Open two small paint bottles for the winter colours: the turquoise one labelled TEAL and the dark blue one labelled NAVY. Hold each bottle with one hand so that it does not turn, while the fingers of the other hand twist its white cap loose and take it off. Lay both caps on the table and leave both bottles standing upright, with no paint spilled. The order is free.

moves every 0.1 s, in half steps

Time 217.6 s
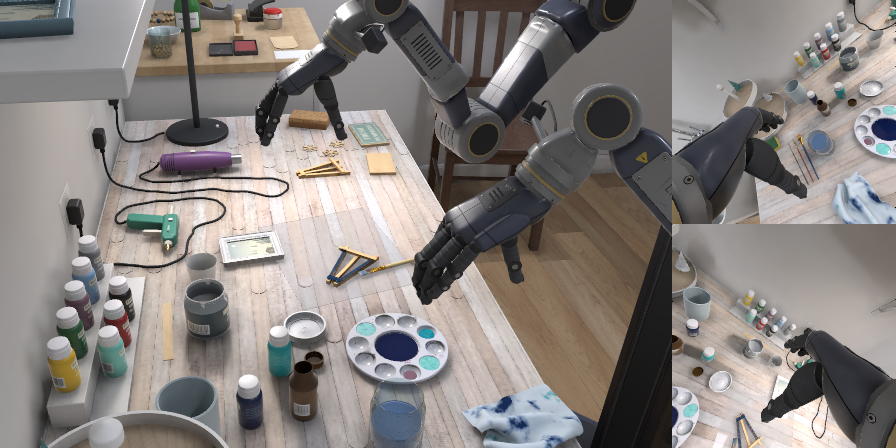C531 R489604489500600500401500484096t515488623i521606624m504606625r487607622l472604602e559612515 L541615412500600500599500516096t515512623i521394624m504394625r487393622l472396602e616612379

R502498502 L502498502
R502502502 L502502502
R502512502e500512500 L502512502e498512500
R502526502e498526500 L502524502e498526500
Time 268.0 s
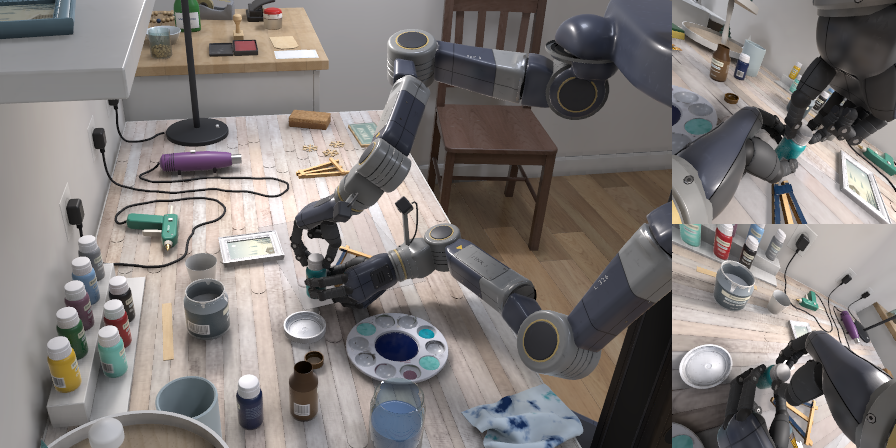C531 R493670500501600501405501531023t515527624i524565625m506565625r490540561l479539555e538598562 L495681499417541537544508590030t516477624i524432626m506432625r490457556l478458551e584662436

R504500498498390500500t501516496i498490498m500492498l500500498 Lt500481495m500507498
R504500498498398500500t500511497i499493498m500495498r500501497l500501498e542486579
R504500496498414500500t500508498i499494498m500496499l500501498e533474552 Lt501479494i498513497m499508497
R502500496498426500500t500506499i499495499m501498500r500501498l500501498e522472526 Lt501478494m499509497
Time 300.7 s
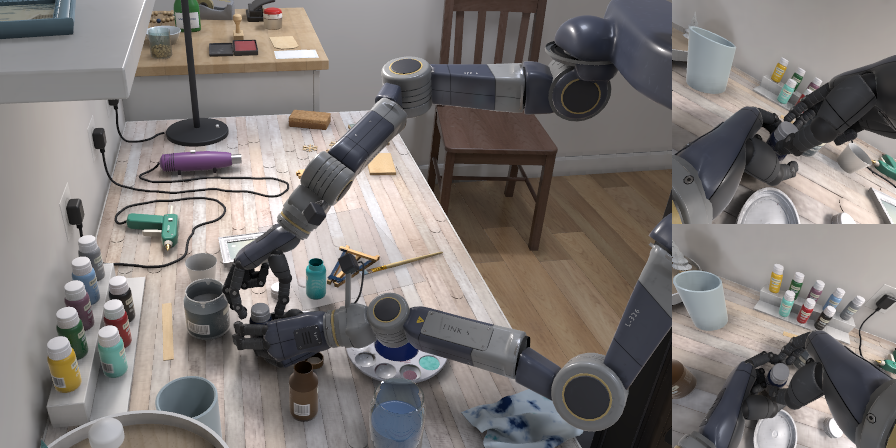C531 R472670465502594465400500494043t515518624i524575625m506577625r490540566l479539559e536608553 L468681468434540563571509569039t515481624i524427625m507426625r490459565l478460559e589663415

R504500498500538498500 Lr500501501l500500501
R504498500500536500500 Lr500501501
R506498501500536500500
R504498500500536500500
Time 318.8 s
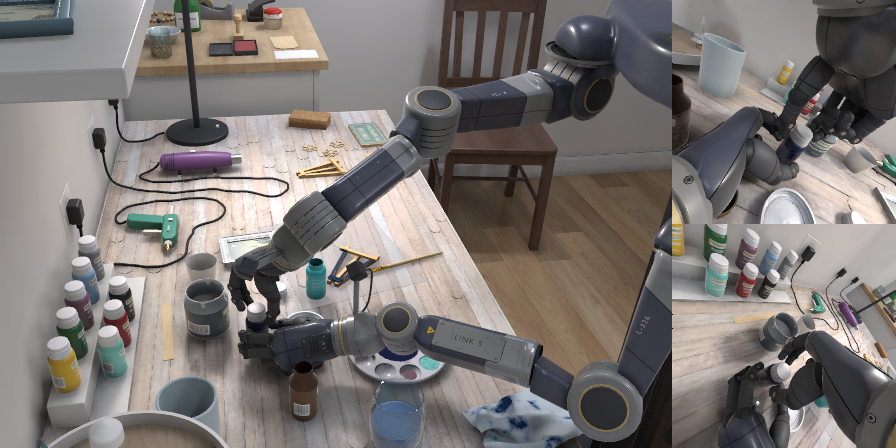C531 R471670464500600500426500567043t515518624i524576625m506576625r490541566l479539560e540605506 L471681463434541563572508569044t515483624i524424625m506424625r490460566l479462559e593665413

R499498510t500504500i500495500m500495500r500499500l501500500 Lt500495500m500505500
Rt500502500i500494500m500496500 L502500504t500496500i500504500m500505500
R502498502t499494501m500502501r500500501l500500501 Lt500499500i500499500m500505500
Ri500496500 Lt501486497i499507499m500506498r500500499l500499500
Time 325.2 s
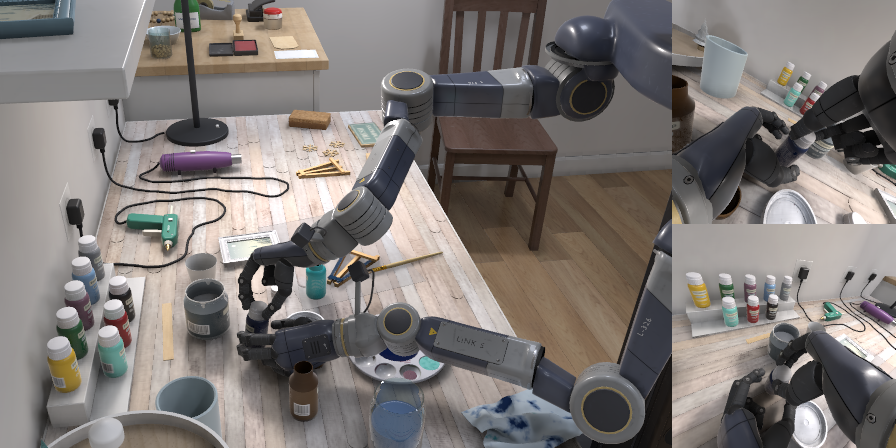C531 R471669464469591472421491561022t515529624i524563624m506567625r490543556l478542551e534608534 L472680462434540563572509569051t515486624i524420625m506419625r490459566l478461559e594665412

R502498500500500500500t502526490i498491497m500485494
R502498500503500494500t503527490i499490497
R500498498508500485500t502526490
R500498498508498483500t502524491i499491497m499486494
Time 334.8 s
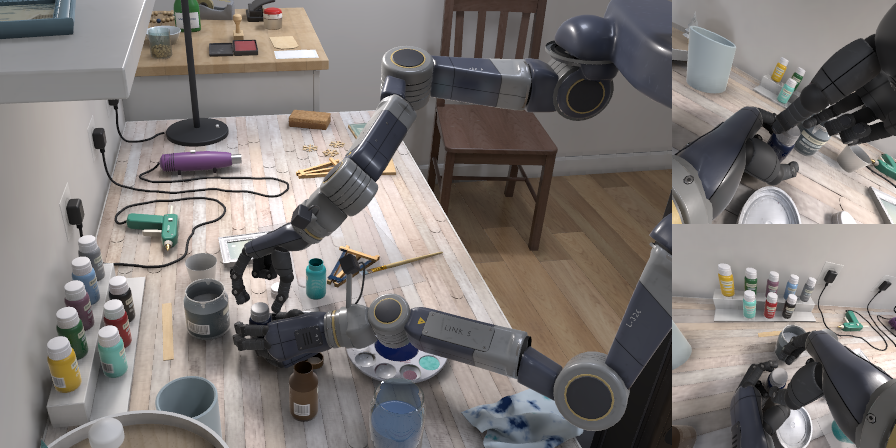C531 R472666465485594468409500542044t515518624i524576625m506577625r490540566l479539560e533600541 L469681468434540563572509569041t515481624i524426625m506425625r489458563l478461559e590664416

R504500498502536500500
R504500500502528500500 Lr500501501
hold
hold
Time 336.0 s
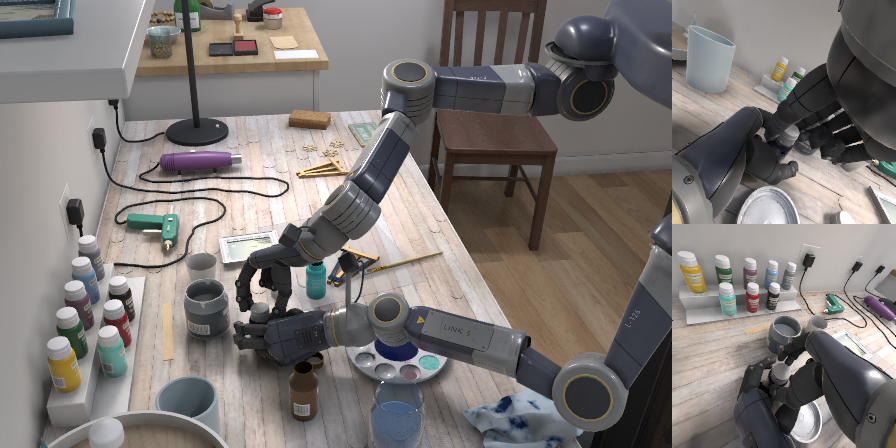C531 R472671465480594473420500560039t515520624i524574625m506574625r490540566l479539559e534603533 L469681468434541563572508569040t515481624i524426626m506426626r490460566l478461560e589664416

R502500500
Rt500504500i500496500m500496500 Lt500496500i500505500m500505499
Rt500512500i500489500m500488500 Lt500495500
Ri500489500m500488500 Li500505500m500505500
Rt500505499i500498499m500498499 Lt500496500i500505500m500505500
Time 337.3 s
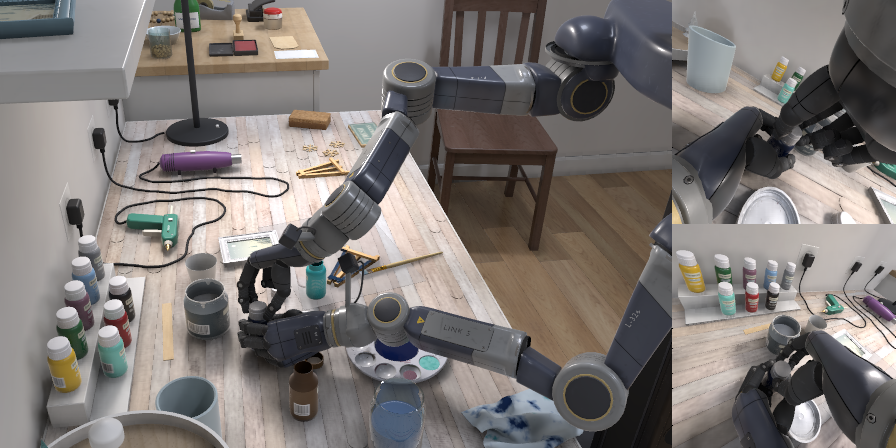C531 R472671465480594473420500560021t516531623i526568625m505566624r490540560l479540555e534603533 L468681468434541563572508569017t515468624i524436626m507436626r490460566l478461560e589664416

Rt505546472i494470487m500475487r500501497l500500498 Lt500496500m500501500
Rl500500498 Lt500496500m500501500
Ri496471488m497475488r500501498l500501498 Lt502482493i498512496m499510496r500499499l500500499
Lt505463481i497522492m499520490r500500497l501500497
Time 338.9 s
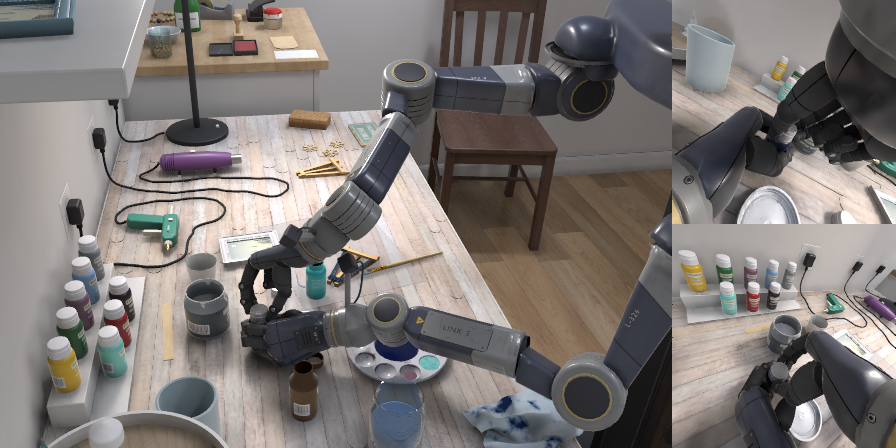C531 R472671465480594473420500560022t515528624i523566625m506563624r490543556l478542551e534603533 L468682468435541563572508569001t517459621i522442623m506444623r490455558l479459552e589664416

Rt503533486i498483494m500489496 Lt502468482i498516494m499514492
Rt501512497i499494498m500496499 Lt500488495i499505498m500505497r500501500
Rt501499500i499501500m500501500 Lt500501500i499499500m499499500r500500501
Rt501498500i500502500m500502500 Lt500502500i500498500m499498500
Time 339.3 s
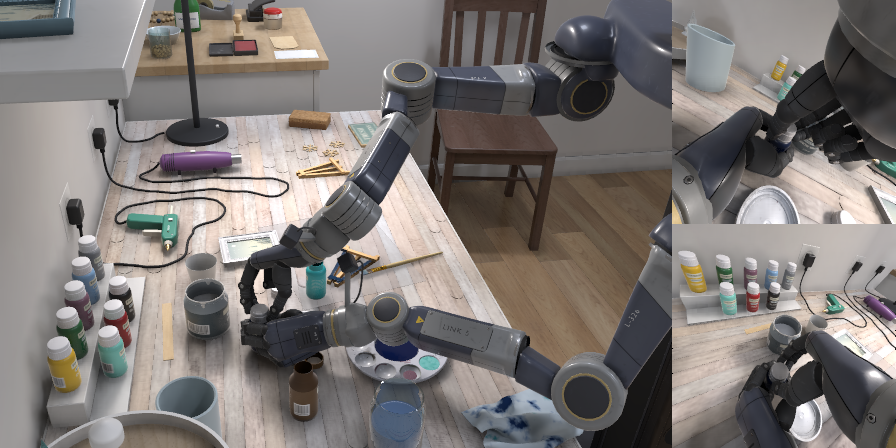C531 R472671465480594473420500560024t515526624i522567625m506563624r490543556l478542551e534603533 L468682468435541563572508569004t518461621i522441623m507443623r490455558l478459552e589664416

Rt501498499i500504500m501504500 Lt499502500i500497500m499497500
Rt500498499i500505500m501505500 Lt499503500i500497500m499497499
Rt500492500i500508500m500510501r500498503l500498503 Lt498516502i500486502m500486501r500502503l500501502
Ri501505500m499507501r500496505l500499503 Lt498520502i501483502m499483501r500505506l500501505
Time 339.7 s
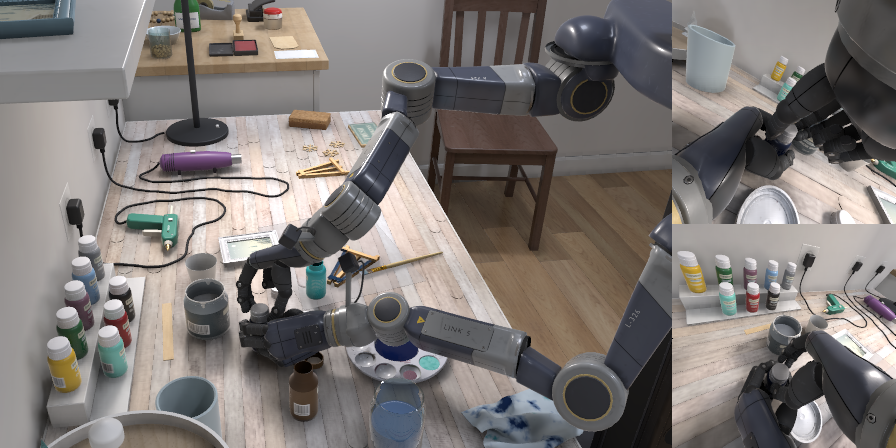C531 R472671465480594473420500560032t515522624i522571625m507568624r490543556l478542551e534603533 L469681468434541563572508569011t517464622i522437623m506439623r490455558l479459552e589664416

Rt500496500i501502500r500499505l501498506 Lt498515502i501489501r500503504l500501505
Rt500501500r500499503l500499504 Lt499506501i501499500m500496500r500500502l500500503
Rm500501500r500500502l500500503 Lm500501501r500500502l500500502
Rr500500502l500500502 Li500502501
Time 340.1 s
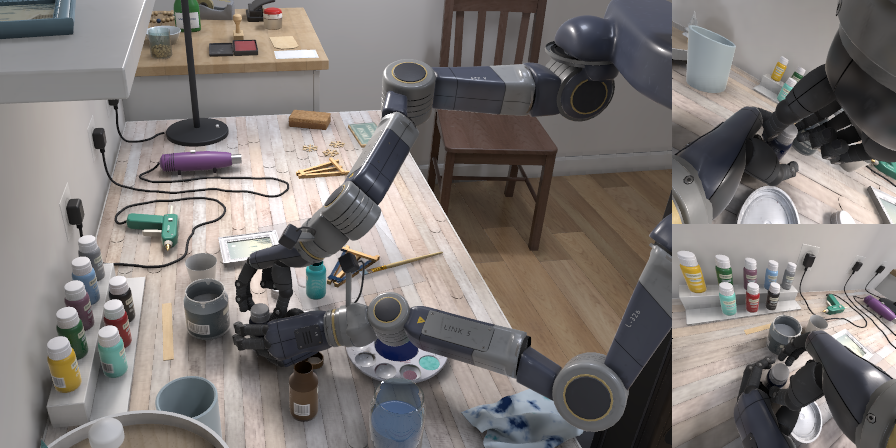C531 R472671465480594473420500560042t515518624i523575625m506574625r490540561l478540557e534603533 L469681468434541563572508569042t515481624i523424625m506424625r490458563l478460557e589664416

Rr500500502 Ll501500502
Rr500500502 Lr500501501
Rr500500502l501500501
Rr500500502 Lr500501501
R502498498r500500502 L502498498
R502498496t500504500i500497500m500497500l500499501 L502498496t500496501i500505500m500505500
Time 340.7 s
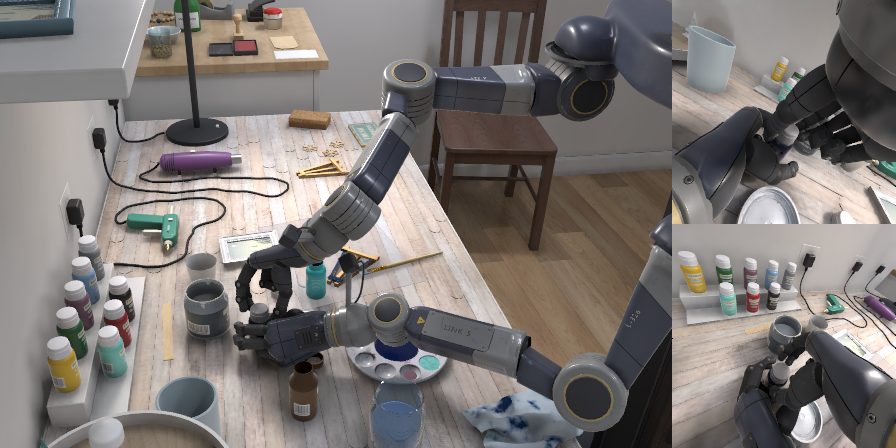C531 R472671465480594473420500560041t515519624i523575625m506575625r490540566l479540559e534603533 L469681468434541563572508569040t515481624i523426626m506425626r490460566l479460559e589664416

R502498496t500511500i500489500m500489500 Lt500496501i500506500
Rt500511500 Lt500495500i500506500m500506500
Rt500507500m500493500 Lt500494500i500506500m500506500
Rt501511497i499497499m500497498r500500499l500500499 Lt500494500i500506500m500506500
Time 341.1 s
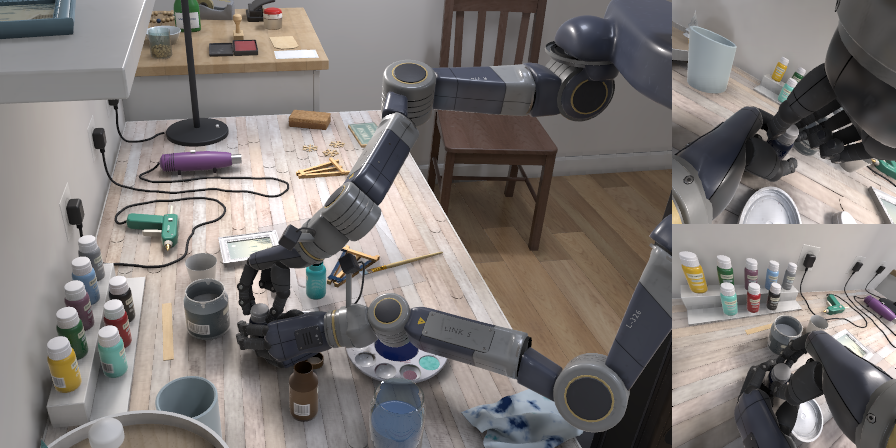C531 R472671464480594473420500560026t515525625i524566625m506567626r490540566l479539560e534603532 L469681468434541563572508569026t515474625i523434626m506433626r490460566l479460559e590664416

Rt503529489i498489496m499489494r500500497l501500497 Lt500495500i500506500m500506500
Rt505543478i497480492m499481490 Lt500494500i500506500m500506500
Ri498478491m499480490r500500497l501501497 Lt500494500i500502500m500506500
Rt505542479i497476491m500477490r500500497l501501497 Lt500494499m500506499
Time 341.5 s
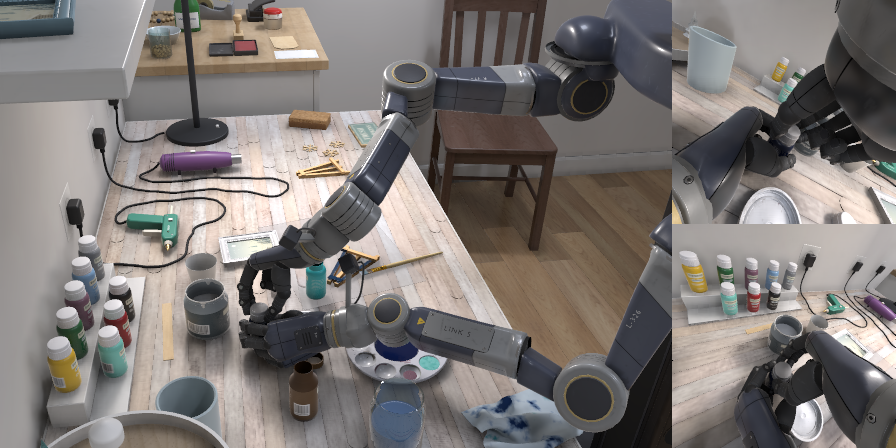C531 R472671464480594473420500560022t516529623i524566625m505567624r490540562l479539556e534603532 L469681467434541563572508569015t515469625i524437626m506440626r490460566l479460559e590664416

R500498500t505541479i497476491 Lt501489496i499508497m500505497
Rr500500497l500500498 Lt503469486i497520493m499514492r500500498l500500498
Rt505543478r500500497l500500498 Lt506455473i496528487m499523486r500500497
Lt507453468i495528486m498525484r500500497l501500497
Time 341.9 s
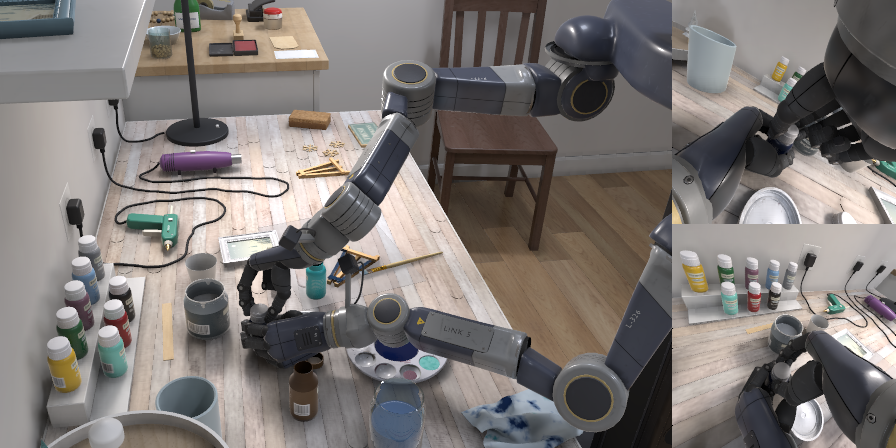C531 R472671464480594473420500560023t516528624i524565625m508566624r490540559l479540554e534603532 L469681467434541563572508569005t517463622i523442624m505443624r490460563l479460557e589664416

Rt505543477i496478491r500501498l500501498 Lt506456471m499522486r500499497
Li497524489r500499498l501499498
Lt504459473i496522490r500499498l500500498
Rt508544477i497479492r499501499l500501499 Lr500499498l500500498
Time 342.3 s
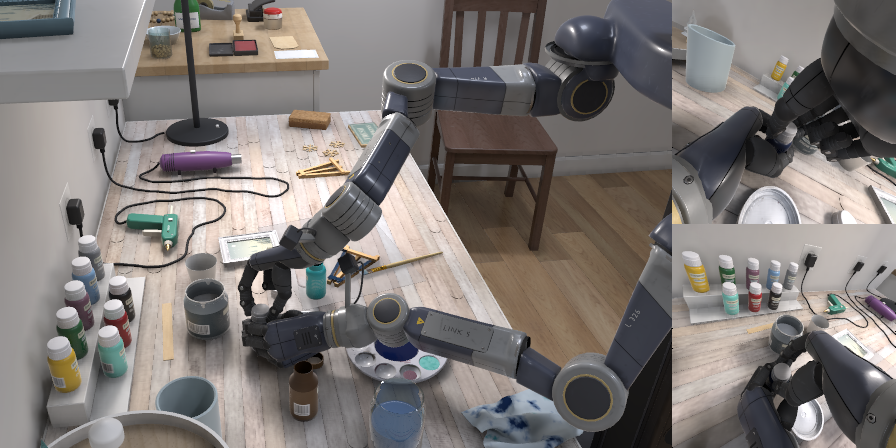C531 R472671464480594472419500559023t514527624i523565625m509566624r491541557l479541552e534603532 L469682468435541564572508569000t518460621i522444623m507446623r490457560l479460555e589664416

R499500506500498500500
R497500506500484500500 Lt504459473r500500498l500499498
R498498504500470502500r500501499
R498498504500464502500e500496540
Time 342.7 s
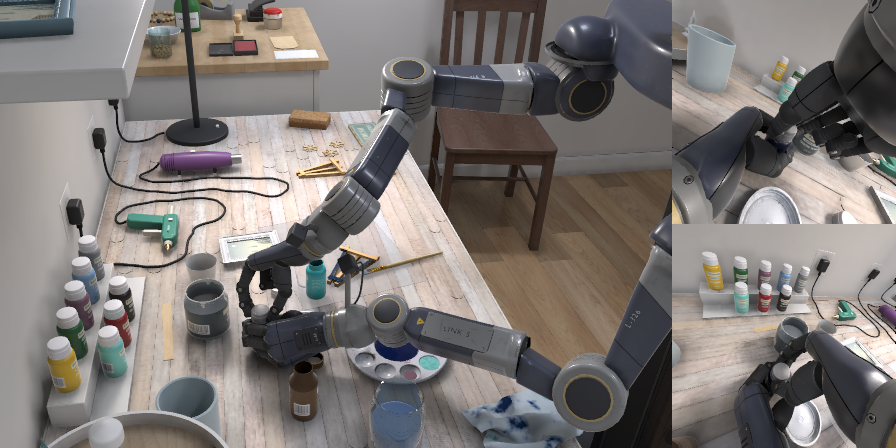C531 R472671464484594470411500546023t517527624i524565625m508565624r490542556l478542551e533603536 L468681468435541563572508569000t517460621i522444623m506446623r490455558l479459552e589664416

R498498502500460500500 L504496500l500499498
R498498500500460500500m497480491r500501499
R498498500500460502500e503502534 L504496502500500502500
R500498498498460502500t500545476m497482492
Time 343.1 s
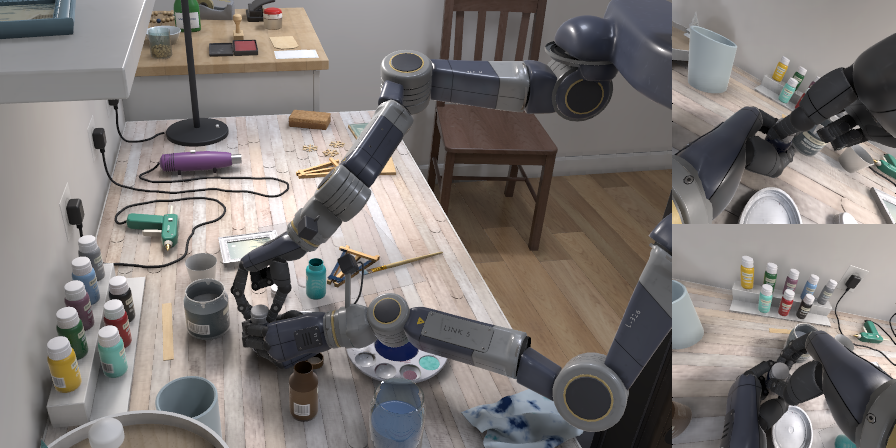C531 R472671464493594467402499518022t523527624i523565625m507563623r490543556l478542551e534602544 L468681467434541563571508570000t519460621i522444623m506447623r490455557l478458551e589664416

R500498500498462500500
R502498500498476500500t497545476m499484493 Lt501459474m498518488r500501499
L502496502
Rt495544477m501485494
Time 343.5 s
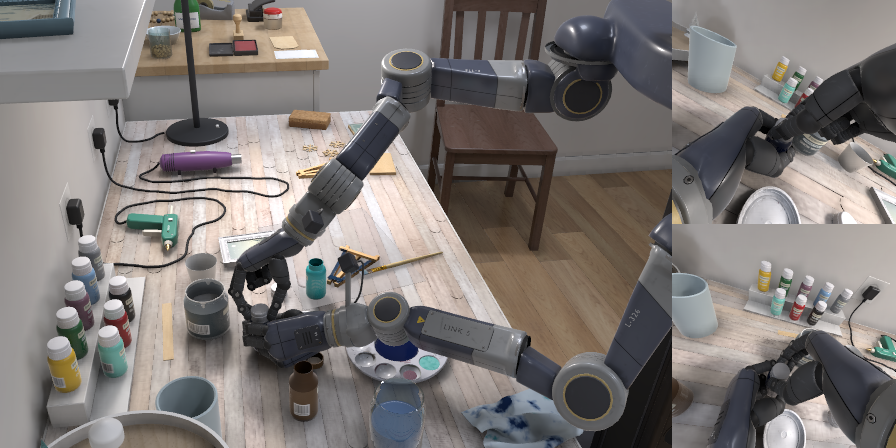C531 R471671464497594466400499505021t523528624i522565625m504562623r490543556l478542551e534603548 L469681468434541563571508570000t519460621i522444623m506447623r490455557l478458551e589664416

hold
R502500498500496498500t494544476
R502500498500482498500e500500502
R502500498500466498500t493544476 Lt499459473r500501499
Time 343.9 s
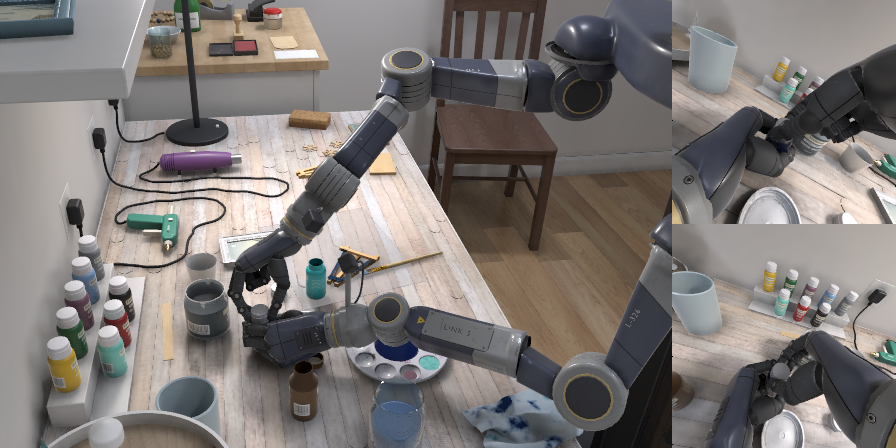C531 R471671464501594466400499497021t523528624i522565625m504562623r490543556l478542551e534603549 L469681467434541563571508570000t520460621i522444623m506448623r490456556l478458550e589664416

R502500500498460498500
R502500500498462500500t491544477
R502500500498474500500
hold
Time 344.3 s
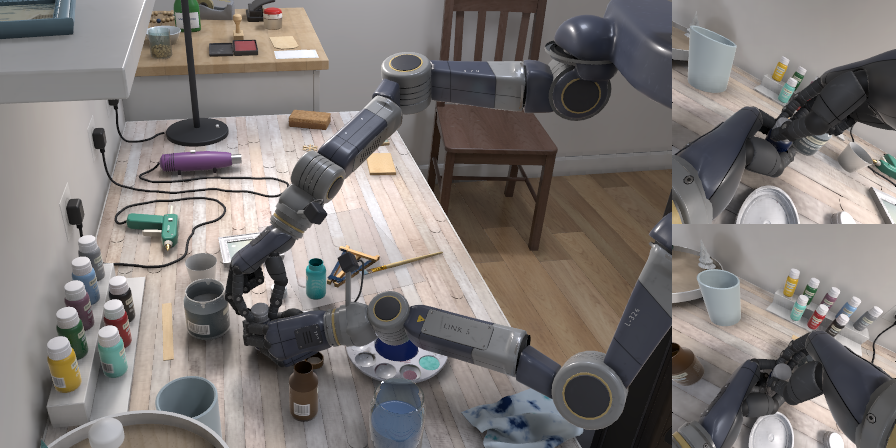C531 R471671463508594467403499476019t523529624i522564625m503563623r490543556l478542551e535606552 L469681468434541562571508570000t520461621i522445623m506448622r490456555l478458550e589664416

Rt490543477
Lt497458473i497521491m498516489
hold
R504502504
R501502506500496498500 Lt496458472
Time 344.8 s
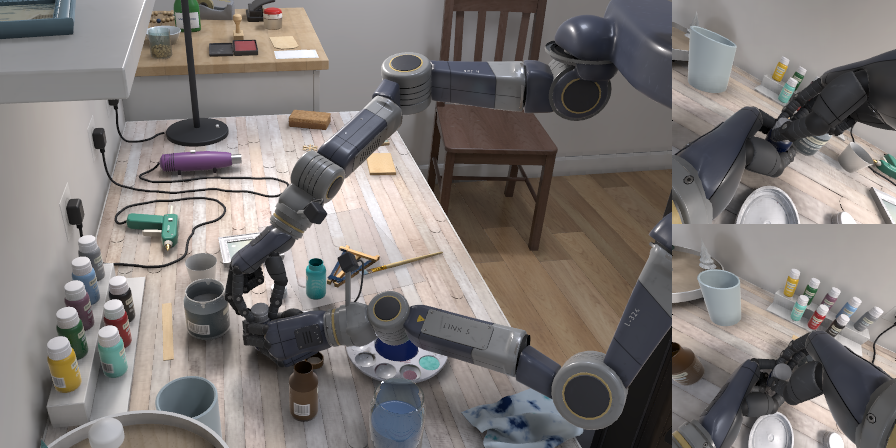C531 R471671463508594467403499476019t523529624i522564625m503563623r490543556l478542551e535606552 L469681468434541562571508570000t520461622i522444623m507448622r490456555l478458550e589664416

R501502506500482498500
R500502504500468500500
R500502504500474500500
hold
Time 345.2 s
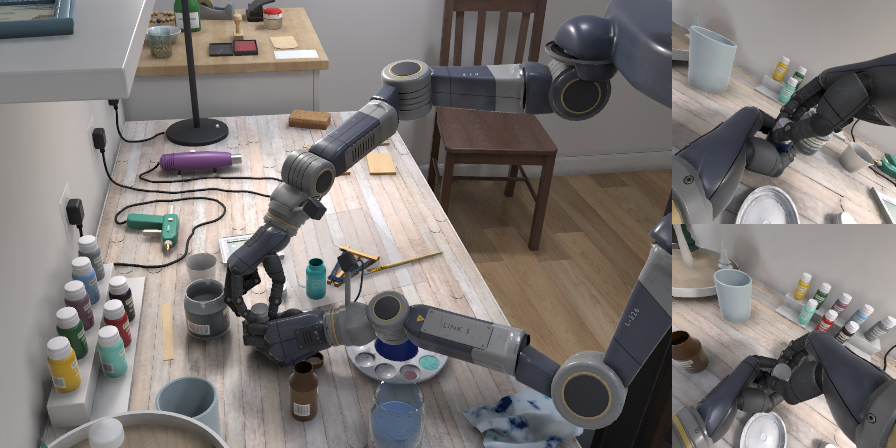C531 R471671464512594468407499462019t524529624i522564625m503563623r490543556l478542551e536609553 L468682468434542562571508570000t520461622i522444623m507448622r490456554l478458550e589664416

hold
hold
R501502506500480498500
R499502506500466498500 Lt496458472m498515490
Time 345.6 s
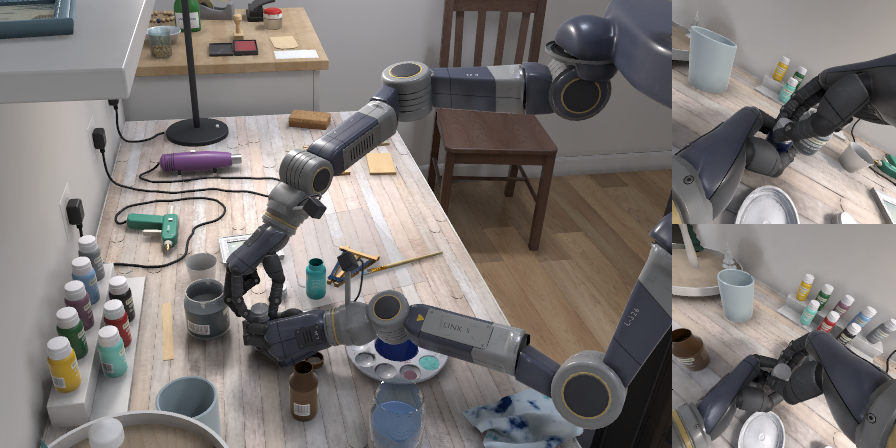C531 R471671464513594468408499461019t525529624i522564625m503563623r490543556l478542551e536611553 L468682468433542562571508570000t520461622i522444623m507449622r490456554l478458550e589664417

R499504506500474498500e501520488
hold
R504500504
hold
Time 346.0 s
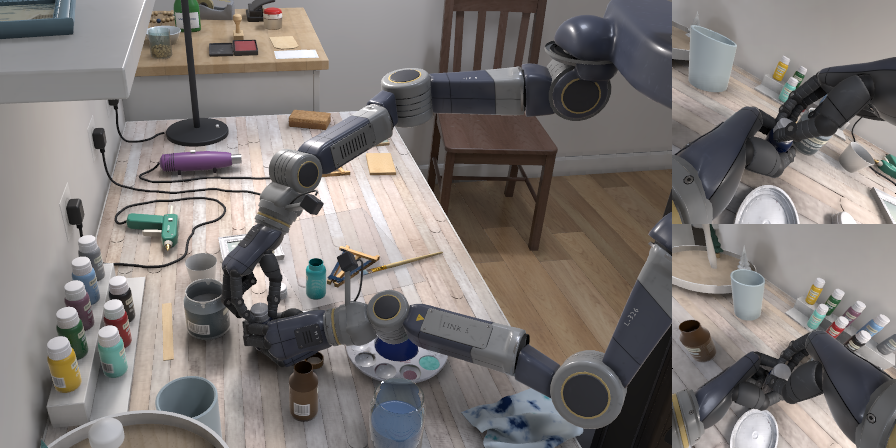C531 R471671464517594470414499450017t527530623i522564625m503561622r490543556l478542551e536612552 L468682468433542562570508571000t520462622i522445623m506449622r490457554l478458550e589664417

R502502504502492500500
R500502504502478500500
R500502504500468498500
R502502504500474498500
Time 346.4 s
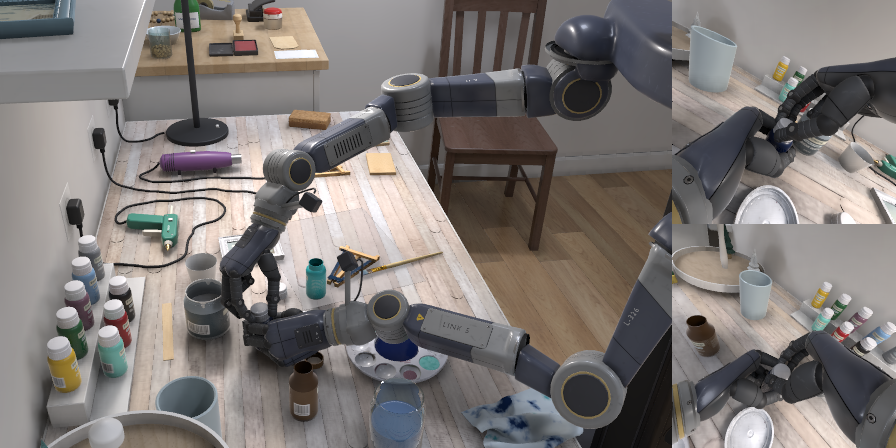C531 R471671464520594472420499440016t529530623i522564624m503560622r490543556l478542551e536615550 L468682468433542562570508571000t520462622i522445623m506449622r490457554l478458550e589664417

hold
hold
hold
R506500503502512498500
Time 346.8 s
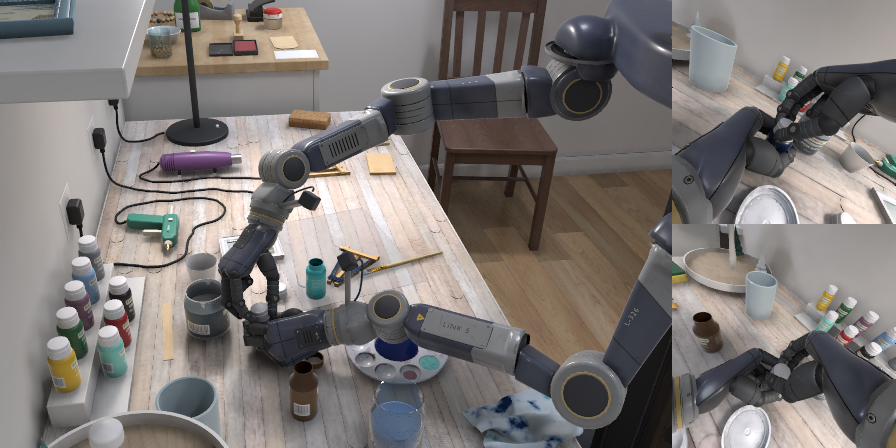C531 R471671464520594473422499437015t530531623i522564624m503560622r490543556l478542551e536616549 L469682468433542562570508571000t520462622i522445623m506449622r490457554l478458550e589664417

R508500503502528498500
R508498501500534498500 Li497521490m499513491
R508498499500534496500e496464504
R506498497500536498500
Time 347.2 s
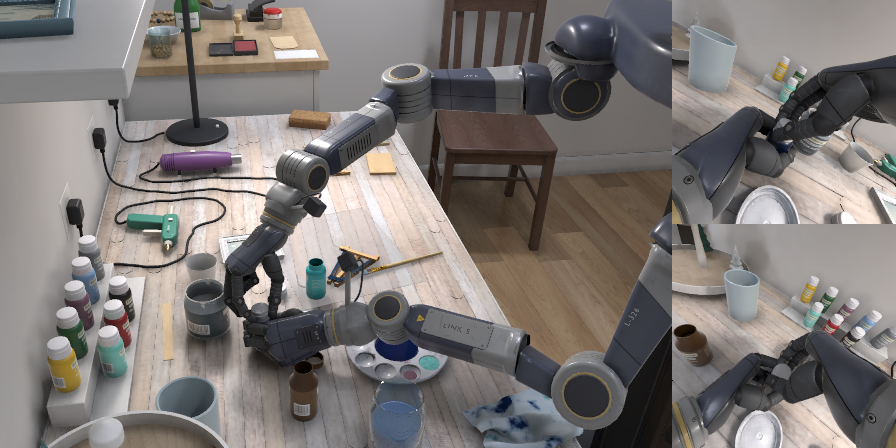C531 R471671464513594469409499459017t526531624i523564624m503562623r490543556l478542551e536609553 L469682468434542562571508570000t519462622i522445623m505449622r490456554l478458550e589664416

R506498497500534498500t492534484i499485495m502487496 Lt496457472i497520491m500514490
R504498498500520498500t497512497i500495499m501495499
R504500500500506498500t503500500i500501500m500498499
Rt503499500i499502500m499500499
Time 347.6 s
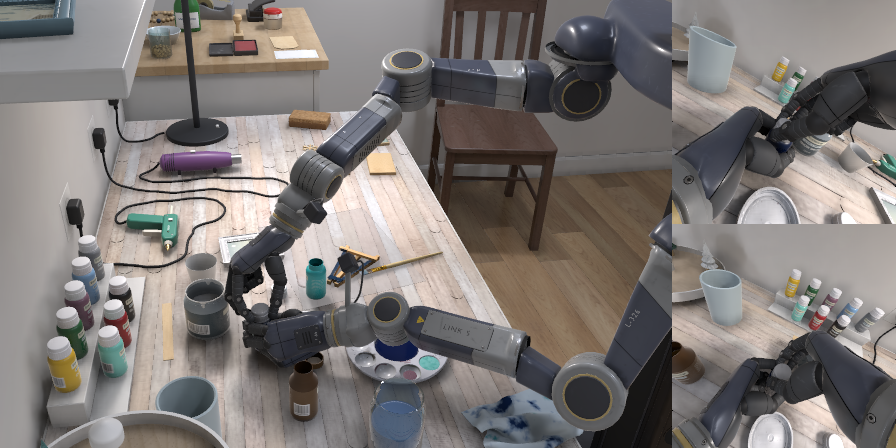C531 R471671463508594467403500475021t525528624i523564625m503563623r490543556l478542551e535604552 L469681468434541563571508570000t519462622i522445623m505448623r490456555l478458551e589664416

Rt502499499i499503500m499502500 Li497521490m500515489
Rt500498499i499504500m499504500
Rt494489499i500513500m501513501r500498504l500500503
Rt490488500i501515501m502511502r500499504l500499503 Li496519491
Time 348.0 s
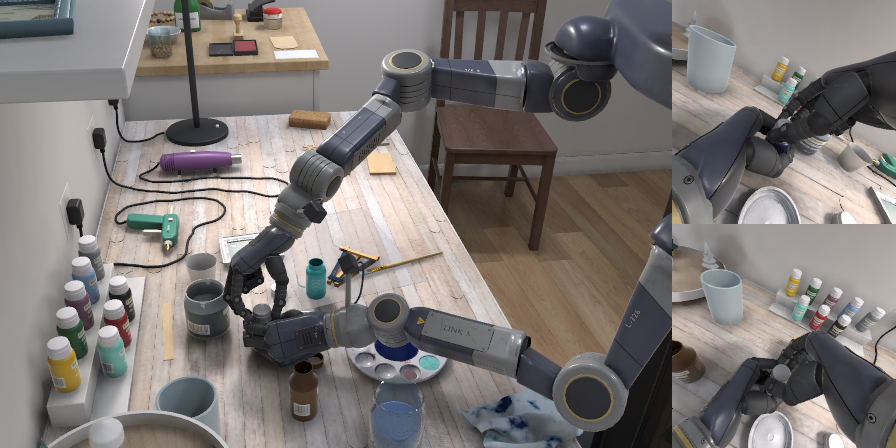C531 R472671463509594467403500474027t527525624i522567624m502566623r490543556l478542551e535604552 L469681468434541563572508569000t517461622i523446623m506448623r490455556l478458551e590664416

Rt489491500i501514500m503506501r500498507l501498506
Rt494499501i501504500m502501501l500499503 Li496517492
R504496498498502500500t496501501i500496500m502500501r500500504l500500503 Li495514494m499517488r500502499
R504494502494514501500r500500502l500500502
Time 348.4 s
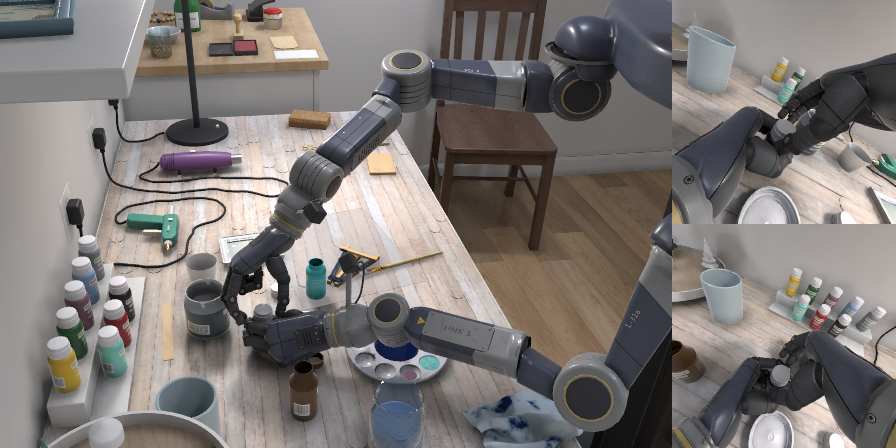C531 R472671463509594466403500475046t515517624i524580625m506575625r490541563l478540557e535604552 L469681468434541563572509569000t515461621i522446623m506447623r490455557l478458551e590664416

R505490507490524501500t499501500r500500502 Lt499458473i497519491
R505488511486530501500t500501500i500498500 Lt499459474i498523489
R505490511486532501500r500500502l500500501e501492508 Li497521490
R507490509486532501500 Li497517492r499501499
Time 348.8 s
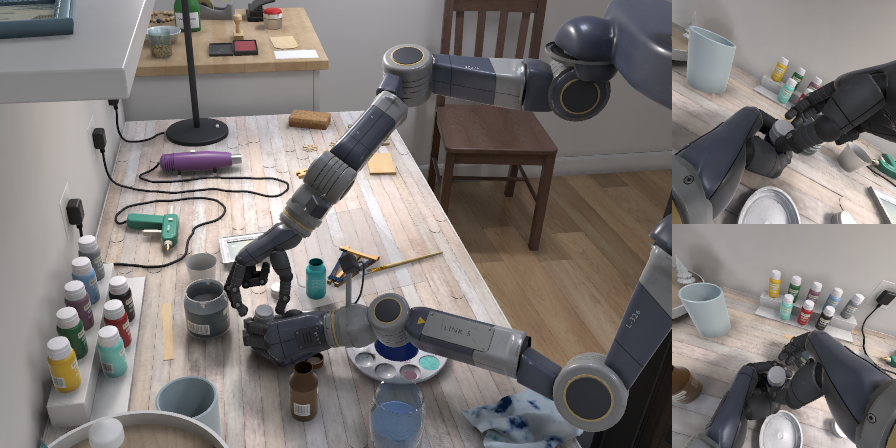C531 R472669465500590457400498496043t514518625i523576625m506576626r490540565l478540558e536602555 L469681468434541563572509569000t514461621i523447622m506447624r490455558l478458551e590664416

R507490509486530501500 Li496515493m498518487
R507490509486530501500l501499501
R507490509486530501500 Li499522489
R505492509486532501500e502514502
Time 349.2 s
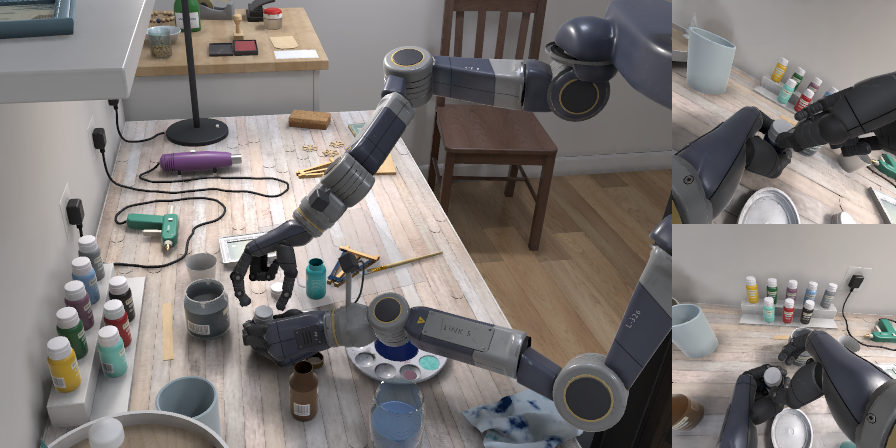C531 R473666466489585449402498519043t514518625i523576625m506576626r490540566l479539560e536605557 L469681468434541563572509569000t514460621i519445623m506447624r490455558l478458551e589664416

R505494509488530499500 Lt501459474
R504496504492518499500 Lt502459474i498520490
hold
R502498500
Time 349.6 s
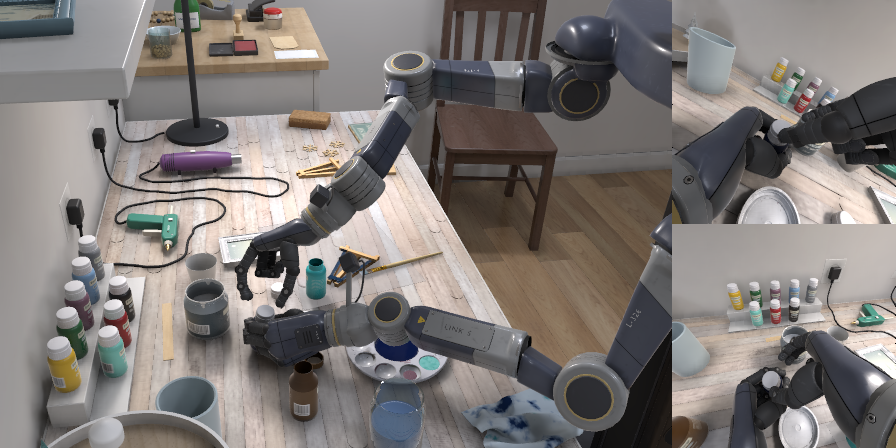C531 R473666467481582446405500533043t514518625i523576625m506576626r490540566l479539560e537607557 L469681468434541563572509569000t514460621i522447622m507447624r489455558l478458551e589664416

hold
Lt501468483i498515493m498514491r500501499
Lt500488496i499505498m499505497r500501500
Lt500501500i500499500m500499500r500500501
Lt500501500i499498500m501498500r500500501
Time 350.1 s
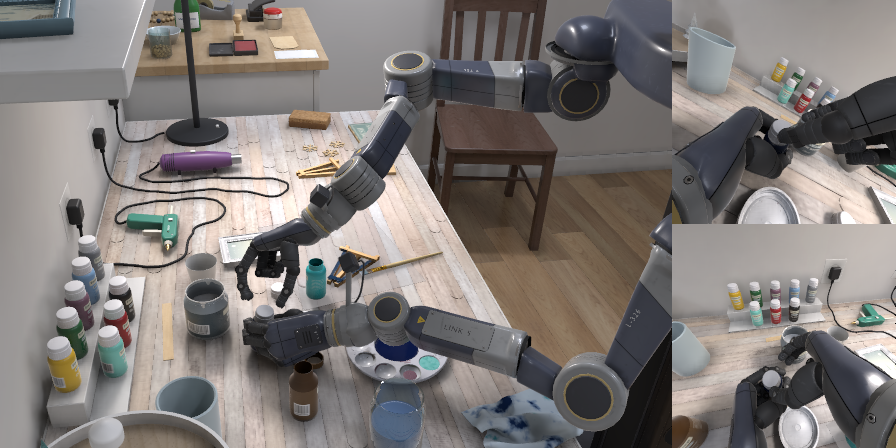C531 R473665467482582446405500532043t514518625i523576625m506576626r490540566l479539560e537607558 L469681468434541563572509569002t515462622i522445623m507446624r489455558l478458551e589664416

Lt499502499i500498500m500498499r500500501
Lt499503500i500497500m500497499
Lt499515502i501484502m500482500r500503503l500501503
Lt500522503i501480503m500477500r501505506
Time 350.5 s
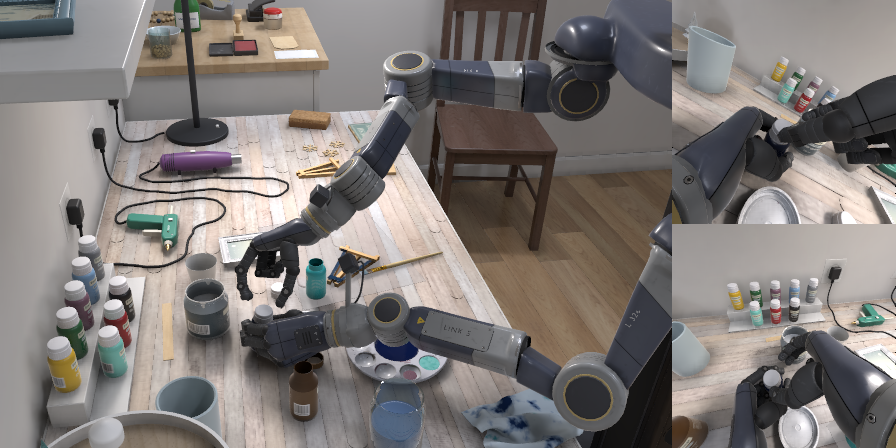C531 R473665467482582446405500532043t514518625i523576625m506576626r490540566l479539560e537607558 L469681468434541563572508569009t514466621i522442623m507442624r489455559l478458551e589664416

Lt501515502i501485502m499481500r500503504l501502506
Lt501506501i501495501m499494501r500500502l500501503
Li501499500m499502501r500500502
Ll500500502
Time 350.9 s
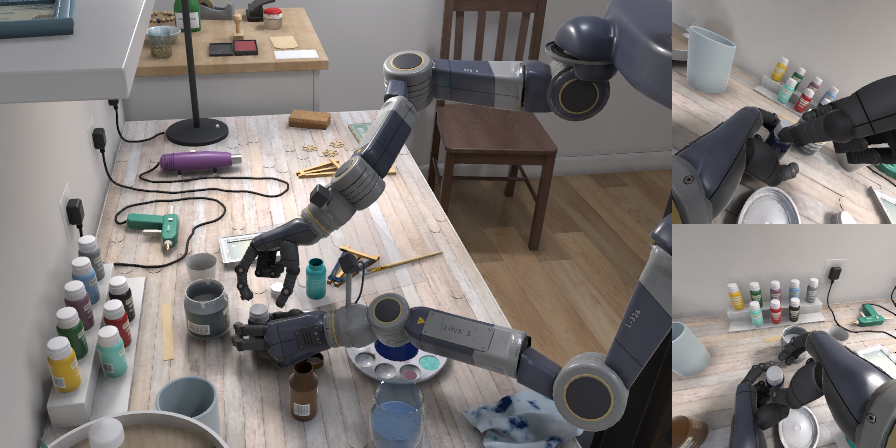C531 R473665467482582446405500532043t514518625i523576625m506576626r490540566l479539560e537607558 L469681468434541563572508569044t515483624i524425625m506422625r490458564l478460556e590664416

Lm500502500r500501501
Lr500501501
L500498498l501500502
hold
L500498498
